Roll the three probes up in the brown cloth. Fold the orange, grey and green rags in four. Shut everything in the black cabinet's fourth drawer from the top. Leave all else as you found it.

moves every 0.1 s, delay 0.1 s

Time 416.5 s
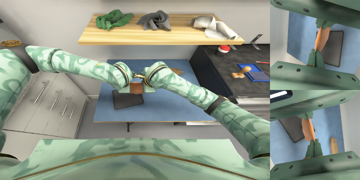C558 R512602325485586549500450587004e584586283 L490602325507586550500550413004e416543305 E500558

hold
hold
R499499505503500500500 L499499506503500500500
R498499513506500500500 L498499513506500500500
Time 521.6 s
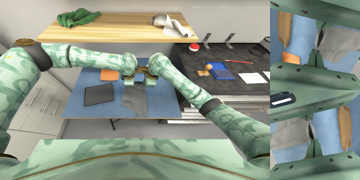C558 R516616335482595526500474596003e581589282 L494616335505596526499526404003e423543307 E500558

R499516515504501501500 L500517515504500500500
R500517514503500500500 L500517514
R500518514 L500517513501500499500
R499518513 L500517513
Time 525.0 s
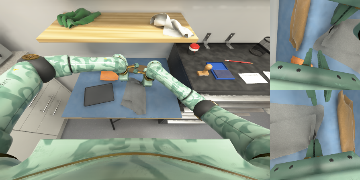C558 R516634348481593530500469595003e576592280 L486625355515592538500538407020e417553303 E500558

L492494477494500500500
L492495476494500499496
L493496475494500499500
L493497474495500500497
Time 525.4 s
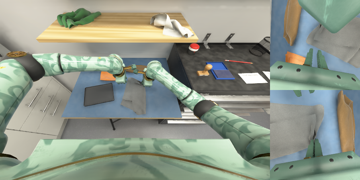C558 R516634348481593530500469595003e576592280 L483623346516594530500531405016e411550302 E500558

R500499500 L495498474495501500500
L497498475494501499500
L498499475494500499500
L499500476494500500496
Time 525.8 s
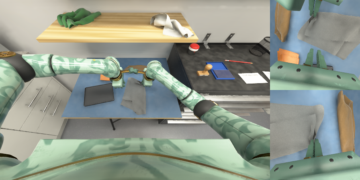C558 R516634348481593530500469595003e576591280 L481622335517596523499523403013e406548300 E500558

L500501476493500500500
L500501476493500500500
L500502475493500500500
L500502476493500500493
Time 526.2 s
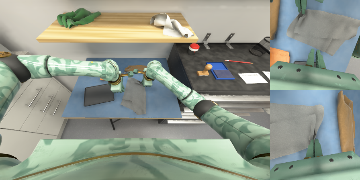C558 R516634348481593530500469595003e576591280 L481622325518597514500514401007e404548299 E500558

L500503475492500500500
L500504476493500500500
L500504480494500500500
L500503485496500500500
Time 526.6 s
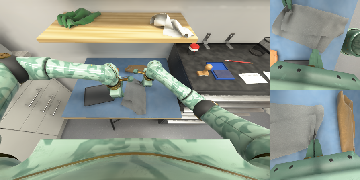C558 R516634348481593530500469595003e576591280 L481624315518598504500504400000e403549299 E500558

hold
L500500498
hold
hold
L500503499499500502500
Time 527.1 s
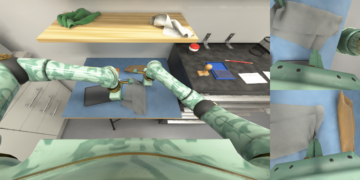C558 R516634348481593530500469595003e576591280 L481625311518598501500501400000e403549298 E500558

L500508498499500503500
L500513497500500504500
L500516496500501504500
L500518497500500503500
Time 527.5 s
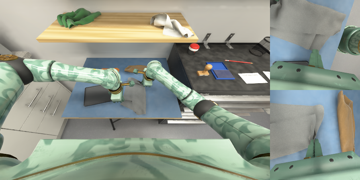C558 R516634348481593530500469595003e576591280 L480629310513599500500500400000e405550299 E500558

L500518497500500502500
L499514498
L500510499
L500505500500500500500
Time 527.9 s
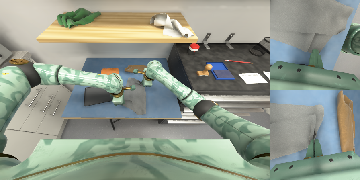C558 R516634348481593530500469595003e576591280 L480636310510599500499500400000e408554299 E500558

hold
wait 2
L500500499
L500501499
hold
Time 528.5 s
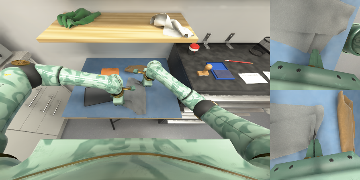C558 R516634348481593530500469595003e576591280 L480637310510599500499500400000e408555299 E500558

L500501500
L500501500
L500501500
L500501499
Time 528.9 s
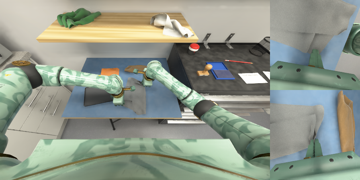C558 R516634348481593530500469595003e576591280 L480637310510599500499500400000e409556299 E500558

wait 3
L500501499
L500501497
L499500494
L498501493
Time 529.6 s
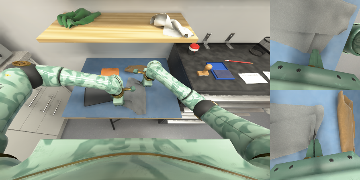C558 R516634348481593530500469595003e576591281 L480637309510599500499500400000e408556299 E500558

L498501494
L499501494
L499501494
L498501494
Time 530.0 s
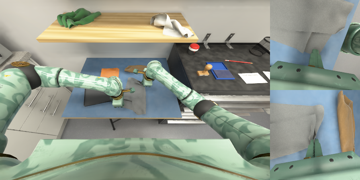C558 R516634348481593530500469595003e576592280 L480637307510599500499500400000e408556299 E500558

L498500494
L498501494
L498501494
L498501494
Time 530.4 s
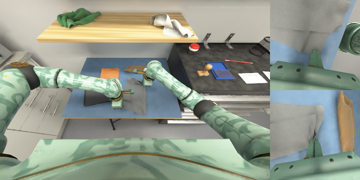C558 R516634348481593530500469595003e576591280 L479637305510599500499500400000e407556298 E500558

L498501494
L498501493
hold
L499501497
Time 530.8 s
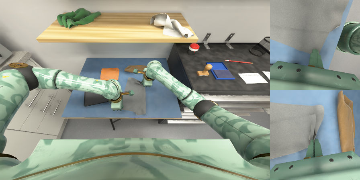C558 R516634348481593530500469595003e576591280 L478637303510599500499500400000e406557298 E500558

hold
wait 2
L501495499
L504491498
L508488498
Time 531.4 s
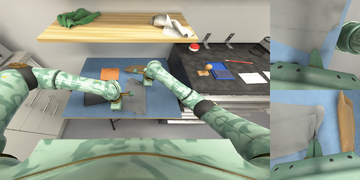C558 R516634348481593530500469595003e576591280 L478637302510599500499500400000e406556298 E500558

L512487497
L516489496
L520492495
L522494495
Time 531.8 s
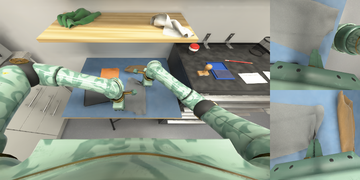C558 R516634348481593530500469595003e576591281 L483632301510599500499500400000e409554300 E500558

L523496495
L523498496
L523499497
L522501498
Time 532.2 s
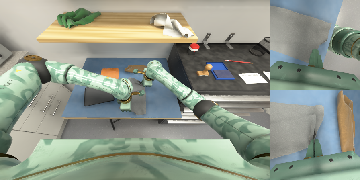C558 R516634348482593530500469595003e576591281 L493630299510599500499500400000e419554304 E500558

L522503497
L517504498
L512503499
L506501499500500500500
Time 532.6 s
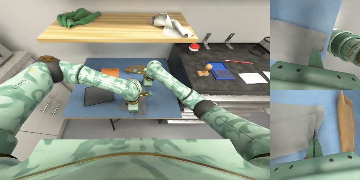C558 R516634348481593530500469595003e576591280 L501632298510599499499499400000e427556305 E500558

hold
hold
hold
L500502500
L500504500
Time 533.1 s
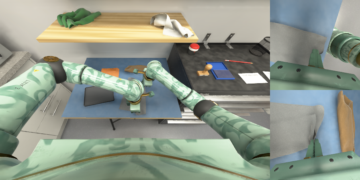C558 R516634348481593530500469595003e576591281 L503632298510599499500499400000e429556305 E500558

L500507500
L500508500
L500508499501500499500
L501506500
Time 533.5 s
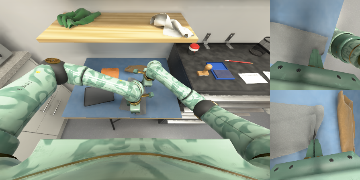C558 R516634348481593530500469595003e576591280 L503635298510600499499499400000e429558305 E500558

hold
L500500500
hold
hold
hold
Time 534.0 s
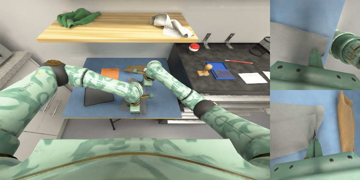C558 R516634348481593530500469595003e576591281 L503636298511599500499500400000e429559304 E500558

L500500500
L500501500
L500501499
L500501499
L500501499
hold
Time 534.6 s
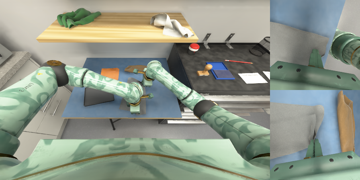C558 R516634348481593530500469595003e576591280 L503637298511599500499500400000e429559304 E500558

L500501499
hold
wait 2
L498501500500501500500
L495501501500502500500
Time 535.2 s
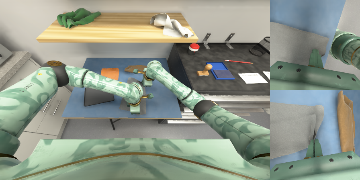C558 R516634348481593530500469595003e576591280 L503637298511599500499500400000e429560304 E500558

L493500502500503500500
L492501502500503500500
L493501502500503500500
L494501502500503501500
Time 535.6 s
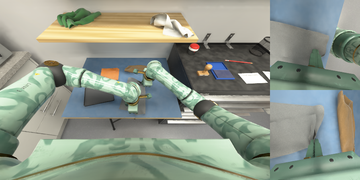C558 R516634348481593530500469595003e576592281 L501637299511599500495500400000e427559304 E500558

L493501502500503501500
L493501502500503500500
L493501503500504500500
L493501503500504500500
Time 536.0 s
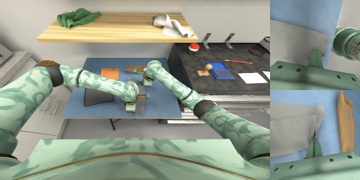C558 R516634348481593530500469595003e576592281 L498637300511599499490500400000e425559303 E500558

L493501503500503500500
L493501503500503500500
L493500503500503500500
L493501503501503501500
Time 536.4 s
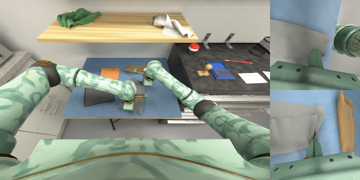C558 R516634348481593530500469595003e576592281 L496637301511599498485500401000e422559303 E500558

L494501503501503501500
L494500503500503500500
L493501503500503500500
L493501503500503500500
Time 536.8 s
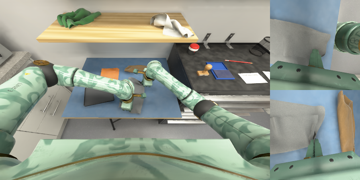C558 R516634348481593530500469595003e576592281 L493637302511599498481500402000e420558303 E500558

L494500503500503500500
L494501503500503500500
L493501503500503500500
L493500503500503501500
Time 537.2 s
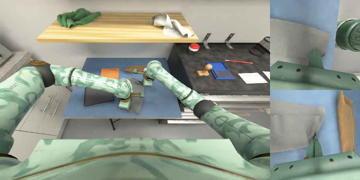C558 R516634348481593530500469595003e576592281 L491637303511599497477500403000e418558302 E500558

L494501503501504501500
L494501504501504500500
L494500503500503500500
L494501504500503500500
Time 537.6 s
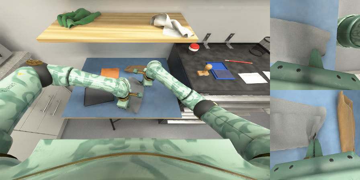C558 R516634348481593530500469595003e576592281 L488637305510599497471500404000e416557302 E500558

L495501504500503500500
L495500503500503500500
L494500503500503500500
L494501504500503500500
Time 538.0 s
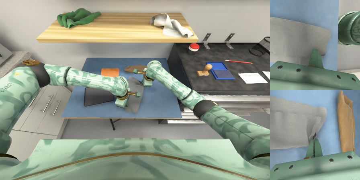C558 R516634348481593530500469595003e576591281 L486637306510599497467500406000e414557301 E500558

L495501504500503500500
L495500503500503500500
hold
L499501501
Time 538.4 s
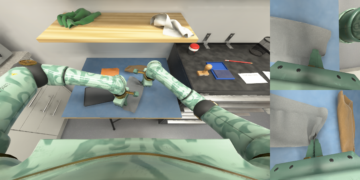C558 R516634348481593530500469595003e576591281 L484637307510599496463500407000e412556301 E500558

hold
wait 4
L500495501
L499489502
L498482503501498500500
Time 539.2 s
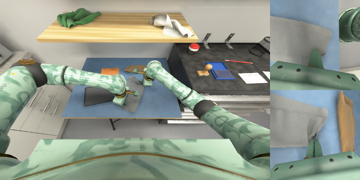C558 R516634348481593530500469595003e576592280 L484636308510599496463500407000e412556301 E500558

L497478504501496500500
L495476505500492501500
L494477506500488501500
L494481505500488500500
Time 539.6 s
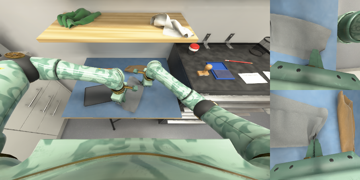C558 R516634348481593530500469595003e576592281 L482627310510599498471501404000e410550301 E500558

L494486503500491500500
L496493502
L499498501500498500500
L500500500
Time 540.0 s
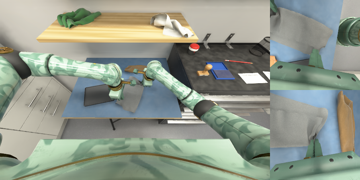C558 R516634348481593530500469595003e576591281 L480622311510599499482501402000e407546301 E500558

hold
R500500500500500500509
hold
hold
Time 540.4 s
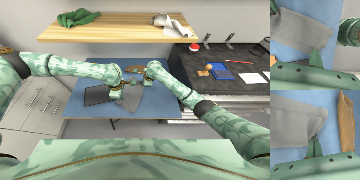C558 R516634348481593530500469595012e576591281 L480622311510599499483501402000e407546301 E500558

R500499500
hold
hold
hold
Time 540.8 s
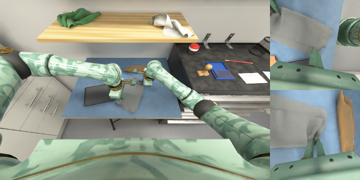C558 R516634348481593530500469595012e576591281 L480622311510599499482501402000e407546301 E500558

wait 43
R500500500500500500509
hold
R500499501500500500514
hold
R500499501500500500503
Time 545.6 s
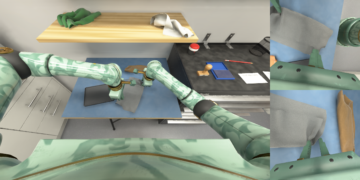C558 R516634349481593530500469595027e576591281 L480622311510599499482501402000e407546301 E500558

hold
R501500501
R501500500
hold
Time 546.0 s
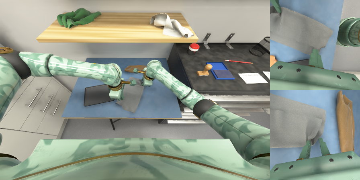C558 R516634349481594530500469595030e576591281 L480622311510599499482501402000e407546301 E500558

hold
hold
R500500503501502500500 L500499497499497501510
R501500506502505499500 L500500495499492501511
R502500510503507498500 L500500493499487502500
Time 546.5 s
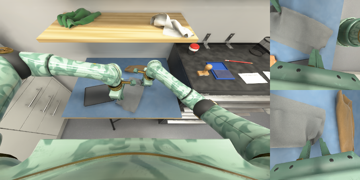C558 R516634350482593531501469595030e576591281 L480622311510600499484500401011e407545301 E500558

R502501514503508497500 L500500492498484502504
R503501519504507498500 L501500493498483501500
R505501521504504499500 L500501494498483501504
R505500519504503499500 L500501494498482501500
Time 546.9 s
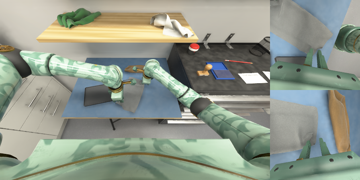C558 R517635356488592537510464593030e572590283 L480622308508600498506498400015e408545302 E500558

R505499516504504499500 L500501494499482502503
R503498509503508500500 L500501495499484502500
R501495502502513503500 L500501496499486501503
R499490499501516504500 L500501496499486501500
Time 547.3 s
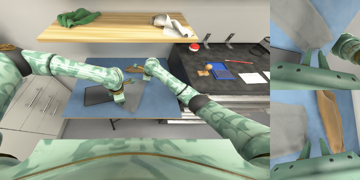C558 R519635363492591542516460590030e570589285 L480623306506600498531496405022e409544302 E500558

R498487498500517505500 L500501496500487501500
R497485497500517505500 L500501497500487501500
R496485497501517505500 L500501497499487502505
R495487497501517505500 L500501496499486502500
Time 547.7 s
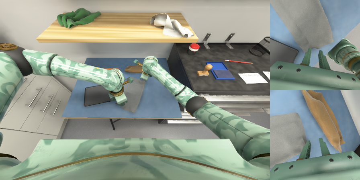C558 R519630362496590544540461583030e567590284 L480624305505600499550496413025e410544303 E500558

R496490497500517505500 L500502497500487501500
R494494497500517505500 L500501498500489501500
R493496498500517506500 L500501498500491501500
R491498498500517506500 L501501498500492501500
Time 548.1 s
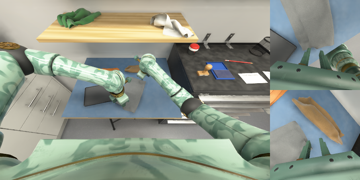C558 R517625361501589545563465570030e562592283 L480624304503600499565497424030e412543303 E500558

R491498497500516506500 L501501498500492501500
R489498497501516506500 L500501498500492501500
R489498498501516506500 L500501499500492501500
R488498498500517506500 L500501499500492501500
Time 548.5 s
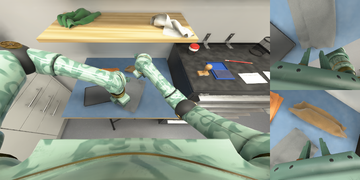C558 R513625360503589545581471551030e555593281 L481625303502600499574498433030e413543304 E500558

R488499498500517506500 L500501499500491501500
R488499498501516506500 L500501499500492500500
R489499498501516506500 L500501499500492500500
R490499499500517506500 L500501498500492501500
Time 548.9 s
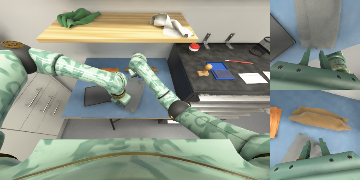C558 R507624359506590544593479530030e547593280 L481626303501600499582499442030e414543304 E500558

R490500499500517507500e487496500 L500501498500492501500
R491501500501516507500 L500502499500492500500
R492503500502516507500 L500503499500492500500
R492504500502516507500 L500503499500491500500
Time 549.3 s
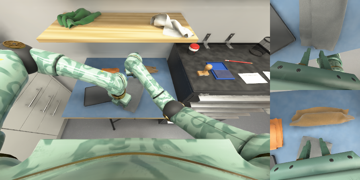C558 R503625359508590543599488505030e541591279 L481626302500600499588499453030e414543304 E500558

R493505500501516507500 L500503498500492500500
R495504501501513506500 L500502498500494500500
R497503501501509504500e500498502 L500502499500496500500
R498502500 L500501500500497500500
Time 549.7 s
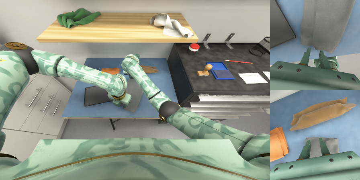C558 R500627360509590543598498483030e537590278 L481628302500600499593499463030e415544304 E500558

hold
R500499499500500500500
R500499499
R500500499500500500503 L501499500501500500503
